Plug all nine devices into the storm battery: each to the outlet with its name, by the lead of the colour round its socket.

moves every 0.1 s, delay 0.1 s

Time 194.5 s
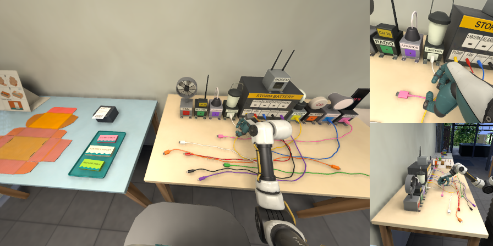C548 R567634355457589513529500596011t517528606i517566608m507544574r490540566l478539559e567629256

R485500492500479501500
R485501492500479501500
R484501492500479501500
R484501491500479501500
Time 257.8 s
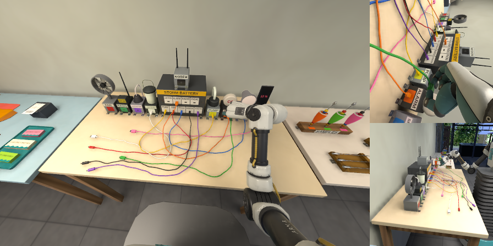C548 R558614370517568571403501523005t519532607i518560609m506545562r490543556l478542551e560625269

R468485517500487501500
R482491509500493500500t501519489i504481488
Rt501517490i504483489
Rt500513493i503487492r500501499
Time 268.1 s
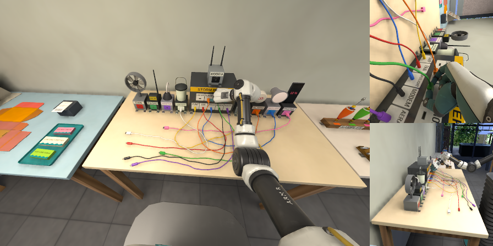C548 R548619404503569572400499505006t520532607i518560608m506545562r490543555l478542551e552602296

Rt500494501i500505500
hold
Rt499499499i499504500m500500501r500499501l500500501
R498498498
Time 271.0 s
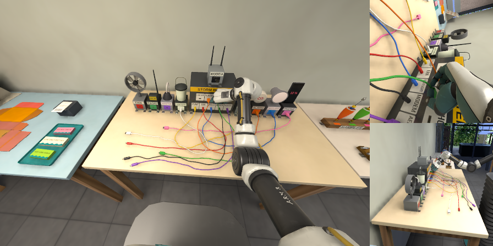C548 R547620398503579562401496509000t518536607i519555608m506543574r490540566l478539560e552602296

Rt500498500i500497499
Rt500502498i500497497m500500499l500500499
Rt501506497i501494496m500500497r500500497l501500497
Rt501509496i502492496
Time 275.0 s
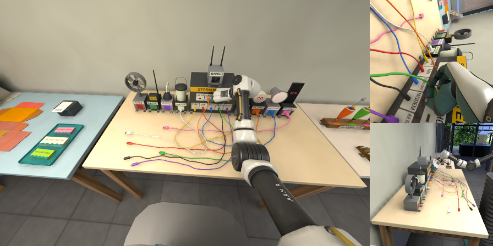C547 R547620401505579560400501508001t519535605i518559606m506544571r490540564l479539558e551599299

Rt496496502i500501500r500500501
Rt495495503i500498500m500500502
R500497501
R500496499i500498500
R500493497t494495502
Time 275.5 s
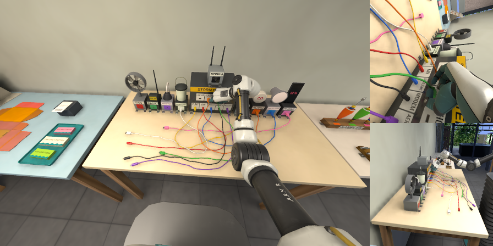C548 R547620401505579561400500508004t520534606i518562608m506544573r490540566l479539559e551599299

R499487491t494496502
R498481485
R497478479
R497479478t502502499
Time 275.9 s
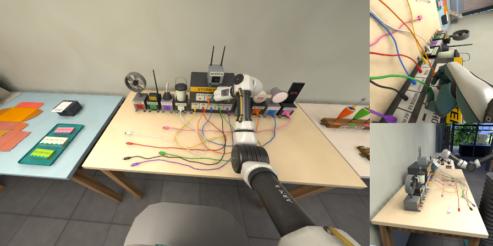C548 R547616397505579561400501508008t514530608i518562608m506544574r490540566l479539559e551601297

R498485484t503503499
Rt503503499
Rt502502499
hold
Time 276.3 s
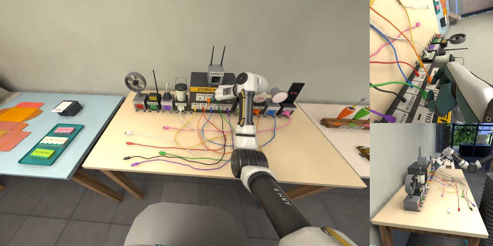C548 R547611392505579561400501508005t516532607i518562608m506544574r490540566l479539559e551604295

hold
R498493494497504501500t500495500i499504500
R497490489494509501500
R497490488491513501500
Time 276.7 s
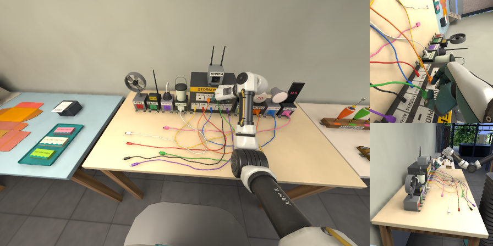C548 R547611391506580560400500509006t517532606i518563608m506544574r490540566l479539559e551604294

R497494491489516502500i500501500
R498496495488517503500
R499498496488518504500
R500498497488518504500
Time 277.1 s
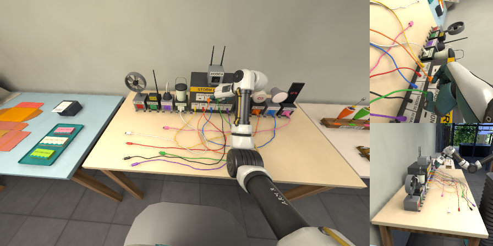C548 R546609388513588546404500528011t517528606i517566608m506544574r490540566l479539559e547603295

R500499496488518504500
R500500497489517505500
R501500497490517506500
R501500497490517507500
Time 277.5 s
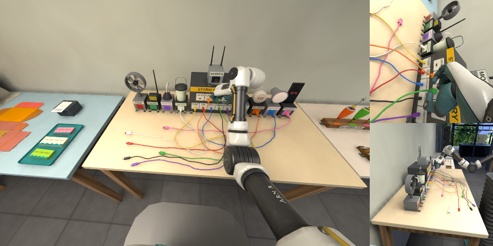C548 R547609386517594528413500550011t517528606i517566608m506544574r490540566l479539559e544601297

R501500497490518508500
R501500497490518508500
R502500497491517508500
R502500497492517509500
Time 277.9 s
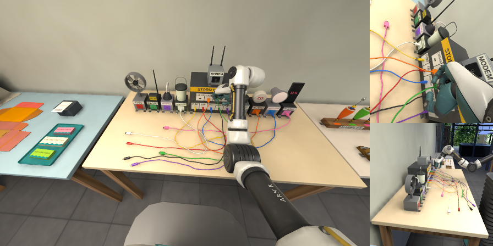C548 R547610385511599512427500569011t517528606i517566608m506544574r490540566l479539559e544600298

R502500497492517509500
R502500497493517510500
R502500496493517510500
R502501496494518511500
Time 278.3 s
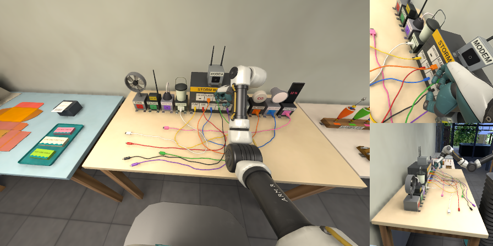C548 R548611383500600500445500583011t517528606i517566608m506544574r490540566l479539559e546600298

R502501496495518511500
R502501495496517511500
R502501495496517512500
R502501495497517512500
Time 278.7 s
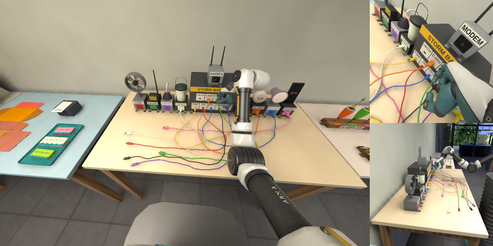C548 R549612382485599494466500594011t517528606i517566608m506544574r490540566l479539559e548603296

R503501495497518512500
R503501494498517512500
R503502493499517513500
R503503492500517512500
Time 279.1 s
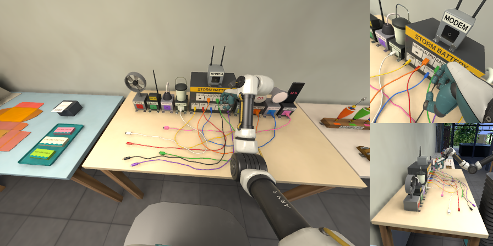C548 R550612380467594496489500599011t517528606i517566608m506544574r490540566l479539559e551607292

R503503491500517511500
R501501494500511508500
hold
hold
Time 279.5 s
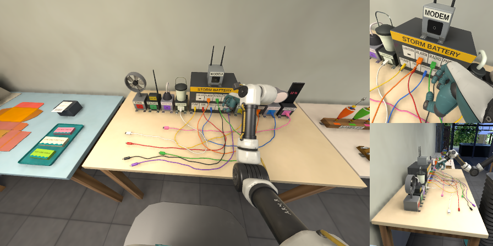C548 R550614378454589504509500600011t517528606i517566608m506544574r490540566l479539559e553614286

hold
hold
B500502500
B498509500
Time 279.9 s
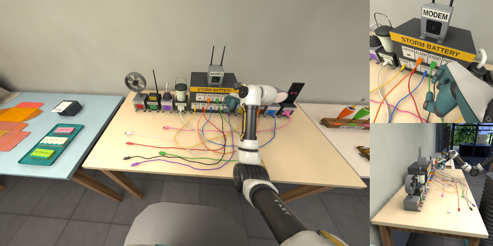C548 R550614378453588504510500600011t517528606i517566608m506544574r490540566l479539559e553614286

B496519500
B494530500
B492539500
B490547500
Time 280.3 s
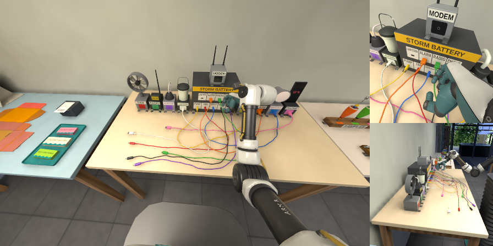C548 R549614378453588504509500600011t517528606i517566608m506544574r490540566l479539559e550614286

B489554501
B488558501
B487560500
B487562500
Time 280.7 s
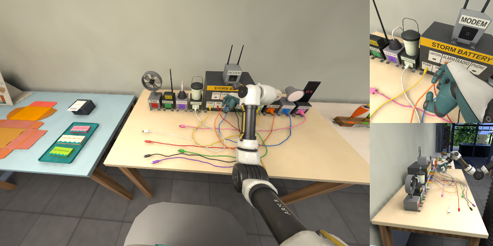C548 R550614378453588504509500600011t517528606i517566608m506544574r490540566l479539559e552614286

B487562500
B488558501
B489554500
B490548500
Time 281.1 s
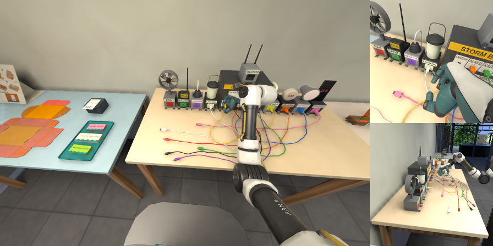C548 R550614378453588504509500600011t517528606i517566608m506544574r490540566l479539559e554614286

B491541500
B493532501
B496522500
B498511500
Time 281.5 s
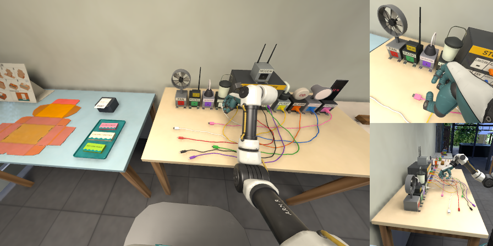C548 R551614378453588504509500600011t517528606i517566608m506544574r490540566l479539559e555614286

hold
hold
hold
hold
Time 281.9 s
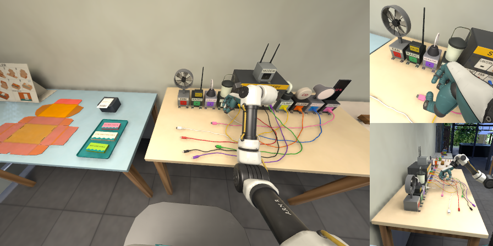C548 R551614378453588504509500600011t517528606i517566608m506544574r490540566l479539559e554614286

hold
hold
hold
hold
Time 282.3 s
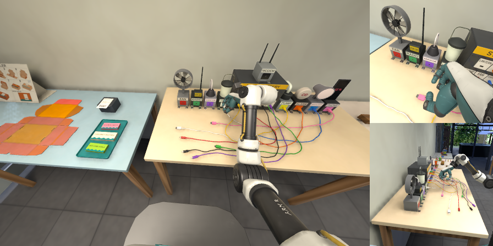C548 R550614378453588504509500600011t517528606i517566608m506544574r490540566l479539559e553614286

R500500499
R501511500
R502524502
R504537503500501500500
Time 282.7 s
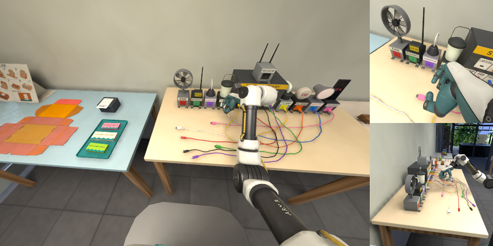C548 R550615378453588504509500600011t517528606i517566608m506544574r490540566l479539559e553614285

R506542504
R506542504
R505536503
R503522502
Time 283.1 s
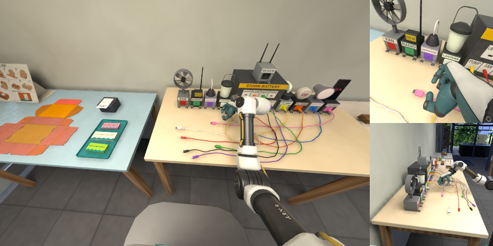C548 R553631380453588504510500599011t517528606i517566608m506544574r490540566l479539559e554618281

hold
hold
hold
hold
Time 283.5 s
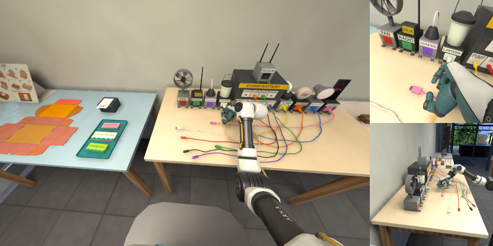C548 R554637381453588505510500599011t517528606i517566608m506544574r490540566l479539559e555619280

R488506500
R478514501
R475522500
R482523500
R491521499
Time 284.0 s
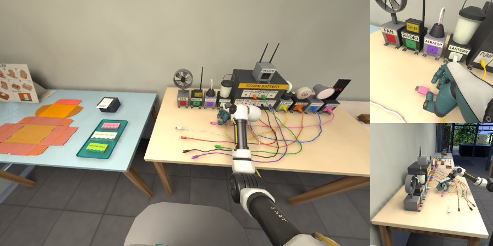C548 R548642381453588505510500599011t517528606i517566608m506544574r490540566l479539559e550620279

R497516499
R500509499
hold
hold
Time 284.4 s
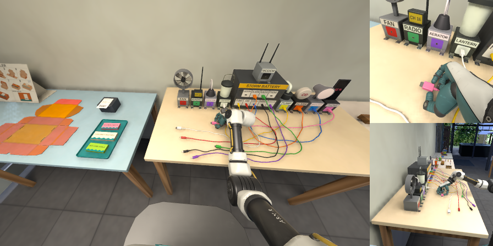C548 R546649381453588505510500599011t517528606i517566608m506544574r490540566l479539559e548621278

Rt500505500i500495500
hold
Ri501495500
Rt500499500i500499500
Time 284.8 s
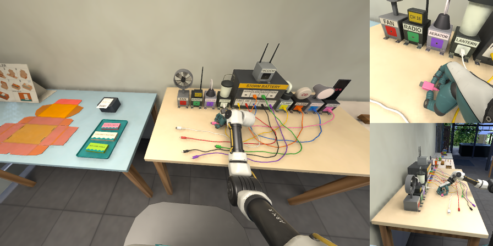C548 R546649381453588505510500599006t517531607i518562608m506544574r490540566l479539559e548621278

Rt500502498i501495497m500500499r500500499l500500499
Rt501508496i502491495m500500497r500500497l501500497
Rt501512494i502488493
Rt501507497i501492496m500500497r500500497
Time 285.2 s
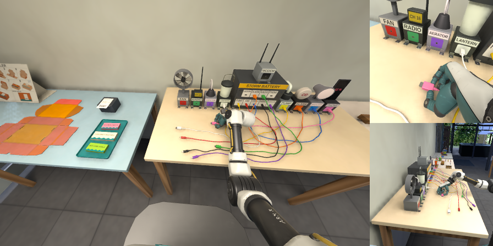C548 R546649381453588505510500599005t518532606i518561607m506544572r490540564l479539558e548621278

Rt500505498i501494498m500500497r500500497l501500497
Rm500500497
Rm500500497r500500497
Rm500500497r500500497l500500498
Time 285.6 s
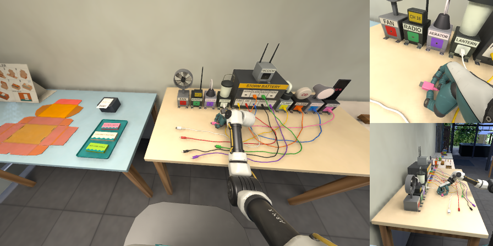C548 R546649381453588505510500599005t518532606i518561608m507544568r490540561l480539554e548621278

R500490499500501500500t501508497i502491496m500500497
R501476499500504500500t501508496i502490495m500500497r500501498l500501498
R507467497500508500500t501510496
R516469495500514500500i501490495m500501498l500501499
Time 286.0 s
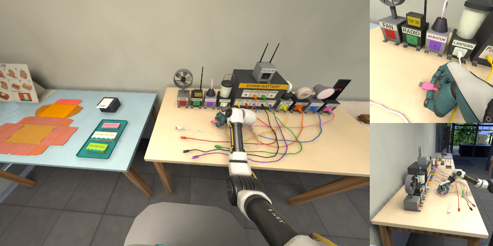C548 R547644381453588506514500599005t518532606i519561608m507544564r491540558l479540552e548621278

R524477492500518499500r499501499l500501499
R526484492500521500500
R524488492500521500500t501511495i502489494r499501499l500501499
R522490493500520500500t501510495i502490495r500501499
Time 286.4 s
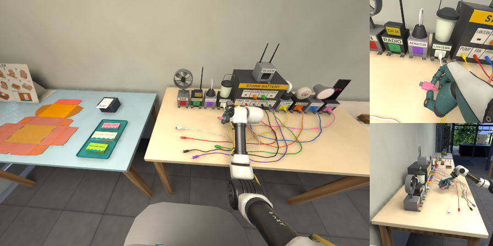C548 R556636379456588517537500593005t518532607i518561608m507545563r490541557l479541551e549623276

R521491493500520499500r500502499
R520492494500520499500
R519492494500521500500
R519493494500520500500
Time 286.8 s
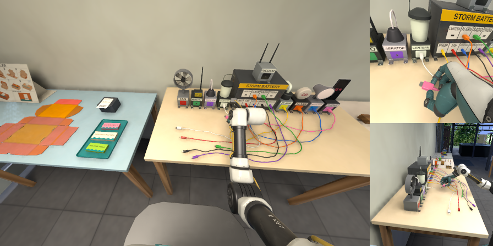C548 R564633377463588528560500580005t518532606i518561608m507545563r490543556l478542551e548625273

R519492494500520500500
R519492494500520499500
R518492494500521499500
R518492494500521500500
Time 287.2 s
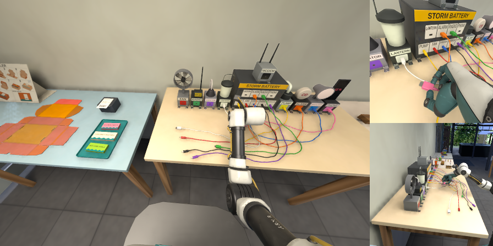C548 R572631376471588537579500561005t518532606i518561608m507545563r490543556l478542551e547625273

R518492494500520500500
R519492494500520500500
R520492494500520499500
R520491494500521499500
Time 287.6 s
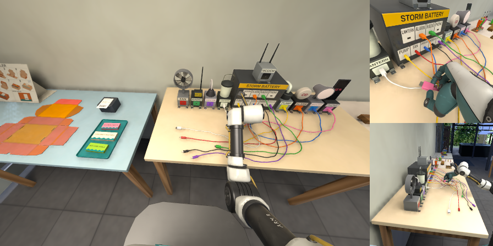C548 R580629374482588544593500537005t518532606i518561608m507545563r490543556l478542551e546624274

R522491494500521500500
R523490494500520500500
R527489493500520500500
R531488492499520500500
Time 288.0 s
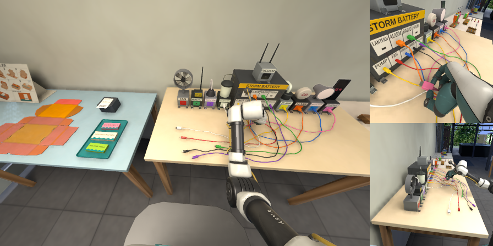C548 R590626372495588547599500511005t518532606i518561608m507545563r490543556l478542551e547622277

R538486490499517499500
R546484489
R549483488
R547483489500500500500
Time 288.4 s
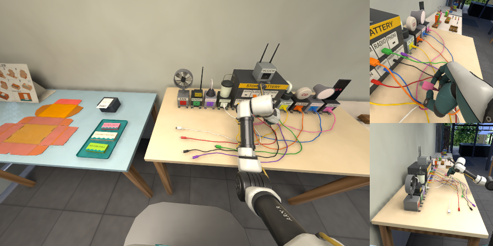C548 R606621368504588547600500492005t518532606i518561608m507545563r490543556l478542551e555618280

R535486492
R518491495
hold
hold
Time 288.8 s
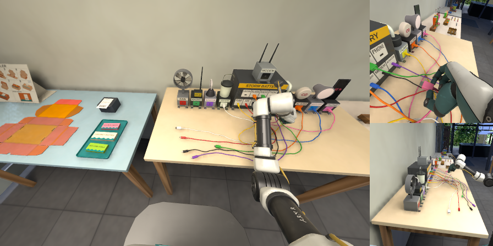C548 R617617366504588547600500492005t518532606i518561608m507545563r490543556l478542551e567616279

hold
hold
R499499499 B506497500
B515493499
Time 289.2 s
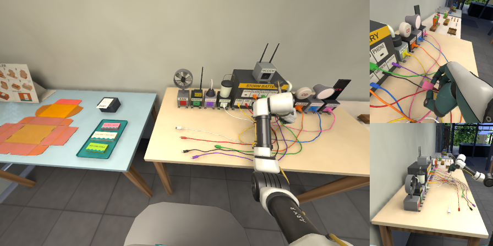C548 R618617366504588547600500492005t518532606i518561608m507545563r490543556l478542551e567616279

B526488499
B535484498
B541481498
B541480498
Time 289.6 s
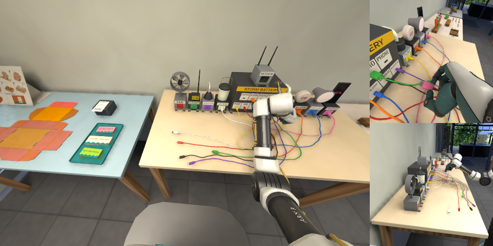C547 R618617366504588547600500492005t518532606i518561608m507545563r490543556l478542551e567616278

B539481498
B533484498
B524489499
R497496497 B512494500
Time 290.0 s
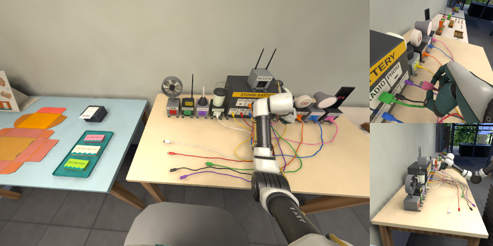C548 R617618365504589546600500492005t518532606i518561608m507545563r490543556l478542551e566616277

hold
hold
hold
Rt500509495i502489494
